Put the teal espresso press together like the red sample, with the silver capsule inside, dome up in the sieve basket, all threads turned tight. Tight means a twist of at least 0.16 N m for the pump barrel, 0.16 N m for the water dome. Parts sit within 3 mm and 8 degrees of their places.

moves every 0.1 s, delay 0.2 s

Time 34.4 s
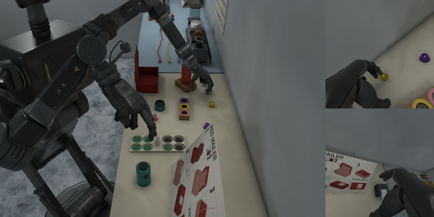C537 R477631399500600500583500444096t515488623i524605624m506606625r490540566l478539559e403627374 L547719573496599488400498510060t515491624i524416626m506416625r490459566l478461560e475614601

L513506525504480500500
L513505525504481500500
L513505524504481500500
L513505524504481500500
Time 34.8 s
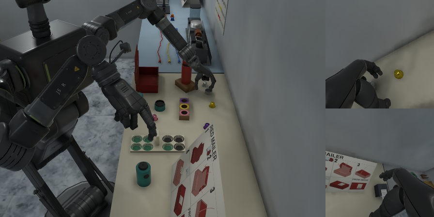C537 R477631398500600500583500444096t515488623i524605624m506606625r490540566l478539559e403627374 L553722584499600492402497481060t515491624i524416626m506416625r490459566l478461560e473622604

L512505525504481500500
L513505525504481500500
L512506523504482500500
L510509519503484500500
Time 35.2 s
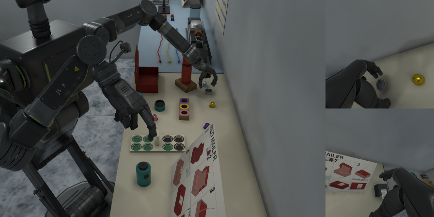C537 R477631398500600500583500444096t515488623i524605624m506606625r490540566l478539559e403627374 L559725595500600497411498455060t515491624i524416626m506416625r490459566l478461560e474632604

L506513512502489499500
L503517506
L500512502501499500500
hold
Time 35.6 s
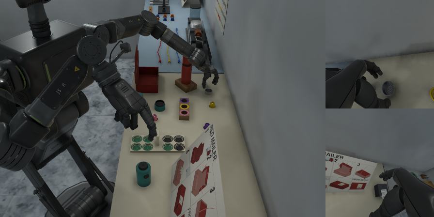C537 R477631398500600500583500444096t515488623i524605624m506606625r490540566l478539559e403627374 L562731601500600499419500441060t515491624i524416626m506416625r490459566l478461560e474643602

hold
hold
hold
L499502501
L499506501t500497500i500502500m500503500
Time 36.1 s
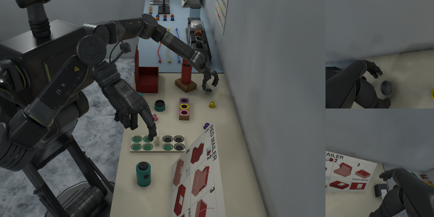C537 R477631398500600500583500444096t515488623i524605624m506606625r490540566l478539559e403627374 L562732601500600500419500441060t515491624i524416626m506416625r490459566l478461560e474645601

L499509500500500499500i500501500m500501500
L499510500t500493500i500503500m500503500r500500499l501499498
L498510499t500499500i500501500m500501500r500500501l501500500
L498508500t500496500i500503500m500503500r500500499l500500499
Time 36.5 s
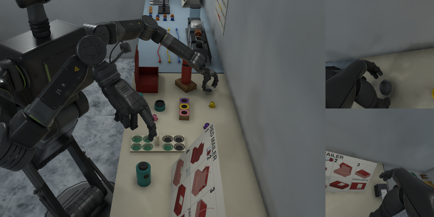C537 R477631398500600500583500444096t515488623i524605624m506606625r490540566l478539559e403627374 L562735601500600500419500441056t515488624i524417626m506417625r490459566l478461560e474648600

L499505500t500499500r500500501l500500501
Lt500493500i500507500m500507500
Lt500491500i500511500m500511500
Lt500496500i500502500m500502500r500500499
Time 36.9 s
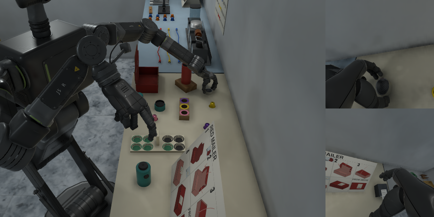C537 R477631398500600500583500444096t515488623i524605624m506606625r490540566l478539559e403627374 L562739601500600500419500441049t515485624i524420626m506421625r490460566l479461559e474650599

Lt500492499i500503499m500503499r500500497l500500498
Lt501488498i499504499m500504498l501500497
Lt501490498r500500497
L498492500t501489498i499507499m500507499r500500497l501499497
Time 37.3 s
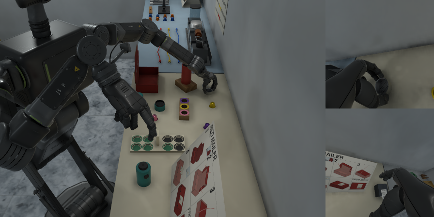C537 R477631398500600500583500444096t515488623i524605624m506606625r490540566l478539559e403627374 L562739601500600500419500441038t515479624i524426625m506426625r490460564l479461559e474650599

L498481499t500490498r500500497
L489474494r500500497l500500498
L473477486500498500500t500489498m500506498r500500497l500500498
L459484479500497501500
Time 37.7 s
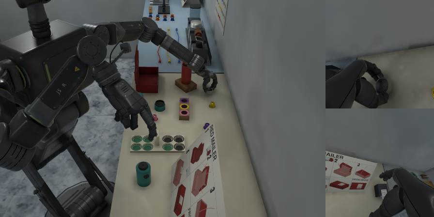C537 R477631399500600500583500444096t515488623i524605624m506606625r490540566l478539559e403627374 L562734601501600500419500441037t516478624i524426625m506427626r490460561l479460555e474644602

L452490475500497501500r500499498l500499498
L450493475500497501500
L450494475500496500500
L451493474499496500500r499499498l500499499
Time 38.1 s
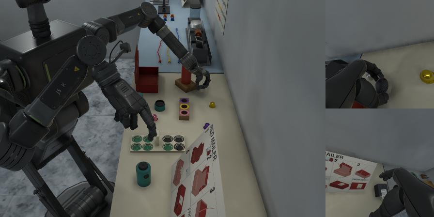C537 R477631398500600500583500444096t515488623i524605624m506606625r490540566l478539559e403627374 L545729592500600501421501438037t515479624i524427625m506427625r490459558l479460553e474625603

L451493474499497501500
L451493475500497501500
L451493474500496501500
L451493474500496500500
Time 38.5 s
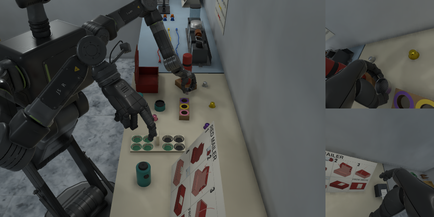C537 R477631398500600500583500444096t515488623i524605624m506606625r490540566l478539559e403627374 L525726582500600500425500434037t515479624i524427625m506427625r490458556l478458551e473616603

L452494475500497500500
L452494475500497501500
L453495475500497501500
L463500480500497500500
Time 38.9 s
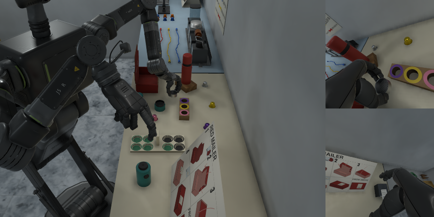C537 R477631398500600500583500444096t515488623i524605624m506606625r490540566l478539559e403627374 L505724572501600501428501431037t515479624i524427625m506427625r490458556l478458551e473617603

L478510488
L490512495
L496507498
L499501499500500501500
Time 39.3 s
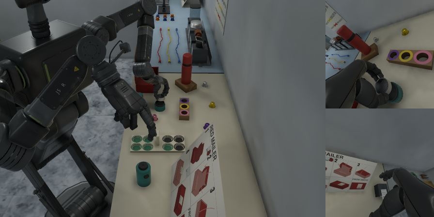C537 R477631398500600500583500444096t515488623i524605624m506606625r490540566l478539559e403627375 L492726565501600501430501428037t515479624i524427625m506427625r490458556l478458551e473626604

hold
hold
hold
hold
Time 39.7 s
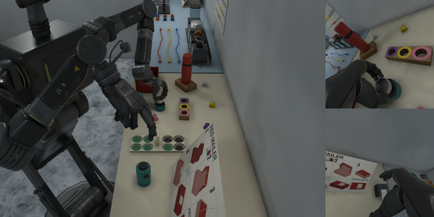C537 R477631399500600500583500444096t515488623i524605624m506606625r490540566l478539559e403627374 L492727565500600501430500428037t515479624i524427625m506427625r490458556l478458551e473627604

L500499500
hold
L500499499
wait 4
L499501498499500499500
L499503498
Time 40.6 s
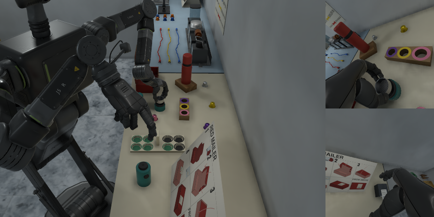C537 R477631399500600500583500444096t515488623i524605624m506606625r490540566l478539559e403627374 L492727565500600501430500428037t515479624i524427625m506427625r490458556l478458551e473627604

L499504499
L499504499
L499504499
L499504500
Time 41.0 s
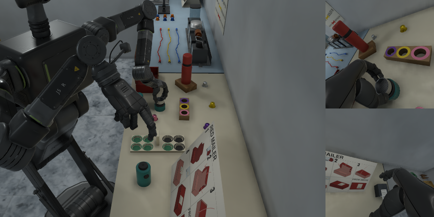C537 R477631399500600500583500444096t515488623i524605624m506606625r490540566l478539559e403627374 L492729564500600500430500428037t515479624i524427625m506427625r490458556l478458551e473629604

L499504500
L499503499
Lt499488497i500505499r500499500l500500499
hold
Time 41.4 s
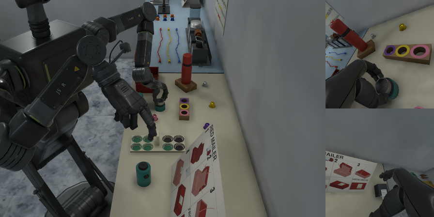C537 R477631399500600500583500444096t515488623i524605624m506606625r490540566l478539559e403627374 L492731564500600500430500428037t515479624i524427625m506427625r490458556l478458551e473631604

hold
Lt500494499i500503499m500503499
Lt501500500i499500500m500501500r500501500l500500501
Lt501501500i500499500m500499500
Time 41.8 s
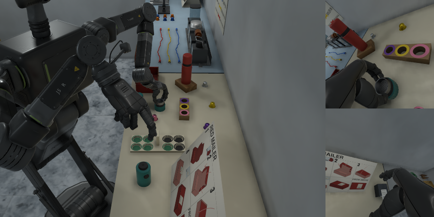C537 R477631399500600500583500444096t515488623i524605624m506606625r490540566l478539559e403627374 L492731564500600500430500428037t514479624i524427625m506427625r490457556l478458551e473631604

Lt501501500i500498500m500499500
Lt500502500i500498500m500498500
Lt500503500i500497500m500497500
Lt500505500i500496500m500496500r500500503l501502502
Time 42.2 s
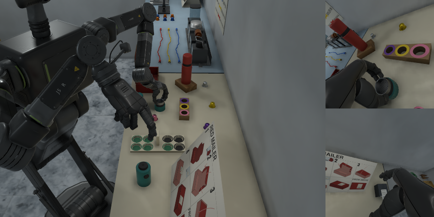C537 R477631399500600500583500444096t515488623i524605624m506606625r490540566l478539559e403627374 L492731564500600500430500428041t515481624i524425625m506425625r490458556l478458551e473631604

Lr500501504l501501502
Lr500501507l501502505
hold
L499494500r500500504l500500503
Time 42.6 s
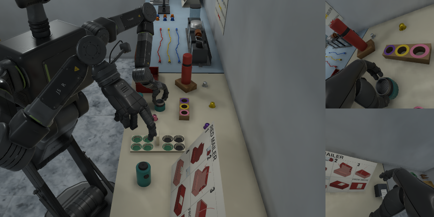C537 R477631399500600500583500444096t515488623i524605624m506606625r490540566l478539559e403627374 L492731564500600500430500428049t515485624i524421625m506421625r490459561l478460554e473631604

L499483501r500500502l500500503
L500476506501503500500r500500502
L499476515501510500500
L498478522500515500500
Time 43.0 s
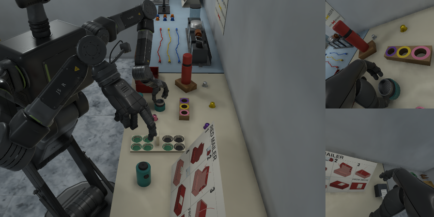C537 R477631399500600500583500444096t515488623i524605624m506606625r490540566l478539559e403627374 L492725565500600500429500429050t515486624i524421625m506421625r490460565l478461559e473624604

L498479526499516500500
L498478528500517500500
L498477530500517500500e483451489
L497478528500516500500e474460497
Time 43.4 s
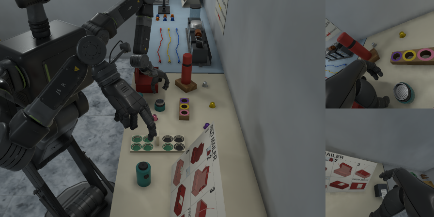C537 R477631398500600500583500444096t515488623i524605624m506606625r490540566l478539559e403627374 L492717576501600500415501447050t515486624i524421625m506421625r490460566l478461559e472600598

L497480526500516500500e470469502
L497484521500514500500e473478503
L499488516501510500500e477486504
L499493509501506500500
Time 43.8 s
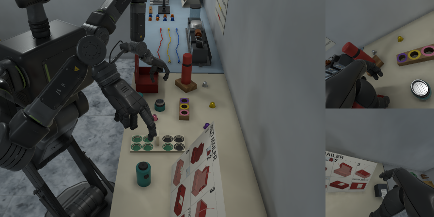C537 R477630399500600500583500444096t515488623i524605624m506606625r490540566l478539559e403627374 L491709587501600500405500467050t515486624i524421625m506421625r490460566l478461559e461586597

hold
hold
hold
hold
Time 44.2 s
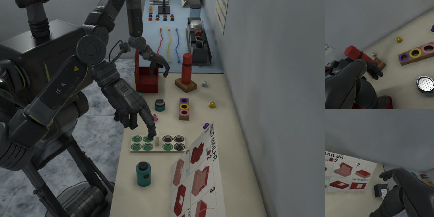C537 R477631399500600500583500444096t515488623i524605624m506606625r490540566l478539559e403627374 L491707589501600500404501473050t515486624i524421625m506421625r490460566l478461559e458584598

hold
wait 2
B498503500
B493510499
L499499500 B486521497
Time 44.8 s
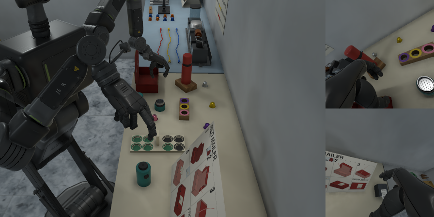C537 R477631399500600500583500444096t515488623i524605624m506606625r490540566l478539559e403627375 L491707589501600501404501472050t515486624i524421625m506421625r490460566l478461559e458584599

L499500503499500500500 B479532495
B472541495
B468547494
B465552494
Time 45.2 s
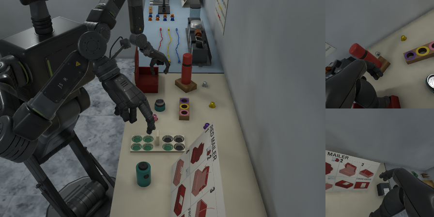C537 R476631412500600501582500443096t515488623i524605624m506606625r490540566l478539559e402627390 L492707603501600500404501473050t515486624i524421625m506421625r490460566l478461559e459584613

B465553493
B466550494
B469545494
B474538495
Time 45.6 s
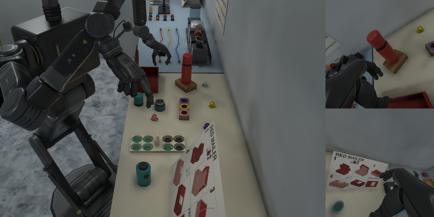C537 R474630439500600500581500442096t515488623i524605624m506606625r490540566l478539559e400627416 L495708629500600500403500475050t515486624i524421625m506421625r490460566l478461559e461584638

B480530496
L500498496 B487519498
hold
hold
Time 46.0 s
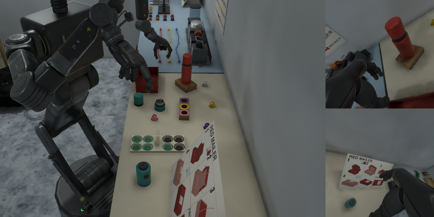C537 R473630454500600500580500441096t515488623i524605624m506606625r490540566l478539559e399627432 L496708644500600500403500477050t515486624i524421625m506421625r490460566l478461559e463584653

hold
hold
hold
hold
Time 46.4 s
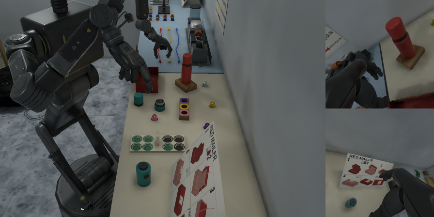C537 R473631452500600501580501440096t515488623i524605624m506606625r490540566l478539559e399627432 L496707642501600500403501477050t515486624i524421625m506421625r490460566l478461559e463584654

hold
hold
hold
hold
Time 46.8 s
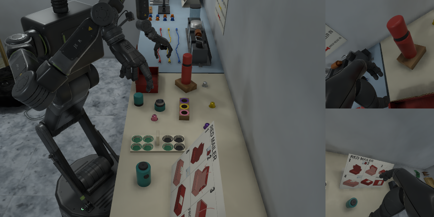C537 R474630454500600500580500441096t515488623i524605624m506606625r490540566l478539559e399627433 L496708644500600500403500476050t515486624i524421625m506421625r490460566l478461559e463584654

hold
L507499501500504500500t500499500i500501500m500501500e495501504
L514500501500509500500t500495500i499502500m500502499e490503508
L521499501500514500500t500498500i500502500m500502500e486506511
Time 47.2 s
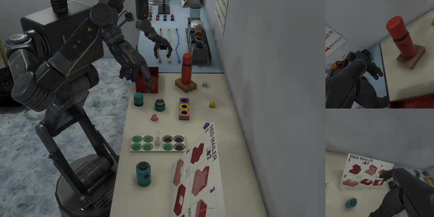C537 R473631453500600500580500441096t515488623i524605624m506606625r490540566l478539559e399627432 L497707643500600500402500478050t515486624i524421625m506421625r490460566l478461559e462584654

L524499501500517500500t500498500i500501500e487508512
L528498502500518500500t500495500i500503500m500503500r500500499l501500499e489509512
L529498502500519500500t500499500i500501500m501500500r500501500l501500500e490514514
L532499501500519500500t500495500i500503500m500503500r500500499e489520517
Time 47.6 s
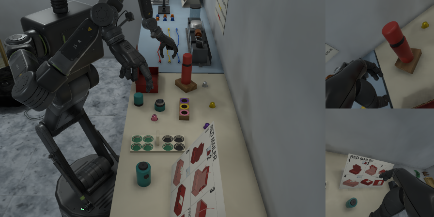C537 R473630454500600500580500441096t515488623i524605624m506606625r490540566l478539559e399627432 L507708644500600500400500501043t515482624i524423625m506424625r490460566l478461559e457587659

L534499501500519500500t500502500i500501500m500501500r500500501l500500501
L536503496500518500500t500502500
L536505491500518499500m500499500
L531507487500519499500
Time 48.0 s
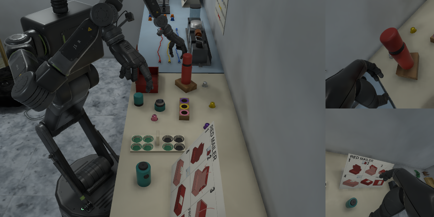C537 R473631454500600500580500441096t515488623i524605624m506606625r490540566l478539559e399627432 L521708645499600500404499528041t515481624i524425625m506425625r490460566l479461559e455597665

L523507488500519500500
L519507488500519500500
L519507487500518499500
L520508485500518499500
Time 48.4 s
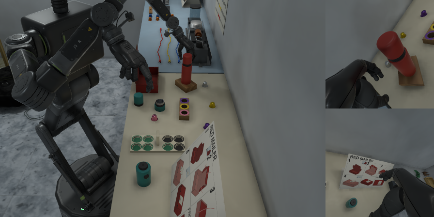C537 R474631453500600500580500441096t515488623i524605624m506606625r490540566l478539559e399627432 L532712640499600500415499553042t515482624i524425625m506425625r490460566l479461560e457612669

L521510484500519500500
L522511483500519500500
L524510482500519500500
L523510481500519499500
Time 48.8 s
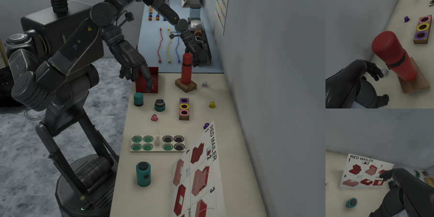C537 R473631453500600500580500441096t515488623i524605624m506606625r490540566l478539559e399627432 L541716634500600500433500574042t515482624i524425625m506425625r490460566l479461560e466623667

L522510481500519499500
L522511482500519500500
L522511483501518500500
L520512484501517500500
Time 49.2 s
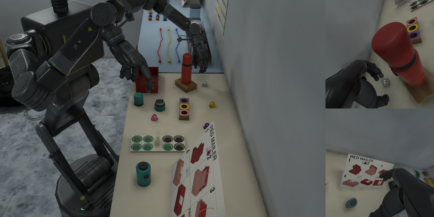C537 R474631453500600500580500441096t515488623i524605624m506606625r490540566l478539559e399627432 L551721626500600500456500590042t515482624i524425625m506425625r490460566l479461560e479632658

L517513486500516500500
L511517490500511499500
L505518495500504499500
L500512499
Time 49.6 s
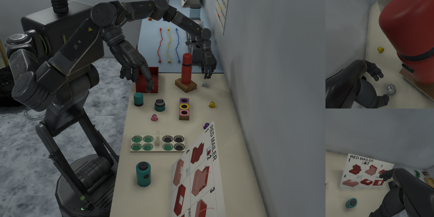C537 R474631453500600500580500441096t515488623i524605624m506606625r490540566l478539559e399627432 L559727620500600500477500597042t515482624i524425625m506425625r490460566l479461560e490641646

hold
hold
L499498500
hold
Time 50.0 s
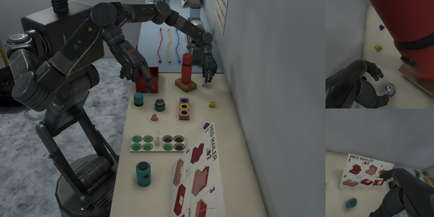C537 R474631453500600500580500441096t515488623i524605624m506606625r490540566l478539559e399627432 L559731620500600500477500597042t515482624i524425625m506425625r490460566l479461560e491643644

hold
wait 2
L498497501
hold
hold
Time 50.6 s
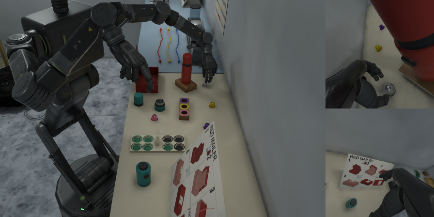C537 R474631453500600500580500441096t515488623i524605624m506606625r490540566l478539559e399627432 L559731620500600500477500597042t515482624i524425625m506425625r490460566l479461560e491643644

hold
L499503499
L499507500t500497500i500502500m500503500
L499511500t500498500i500501500m500501500
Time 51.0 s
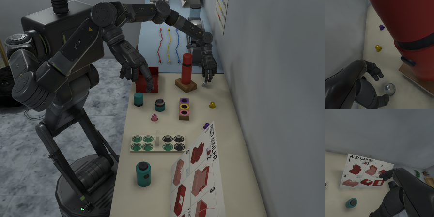C537 R474631453500600500580500441096t515488623i524605624m506606625r490540566l478539559e399627432 L559731620500600500477500597042t515482624i524425625m506425625r490460566l479461560e491643644

L499512500t500493499i500503500m500503499r500500498l500500498
L499511499t500501500i500500501m501500500r500500499l501500500
L498509500t500497500i500502500m500502500l501500500
L498505499t500500501i500502500r500500501l500500501
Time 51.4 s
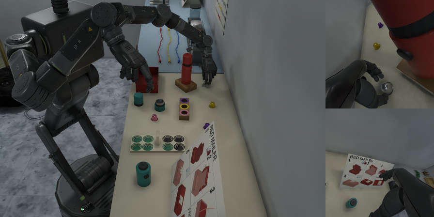C537 R474631453500600500580500441096t515488623i524605624m506606625r490540566l478539559e399627432 L559737620500600500477500597035t515478624i524427625m506427625r490460565l479461559e493647641

L499502500t500493500i500508499m500507500
Lt500489500i500512500m500511500
Lt500489500i500511500m500511500
Lt500497499i500501499m500501499
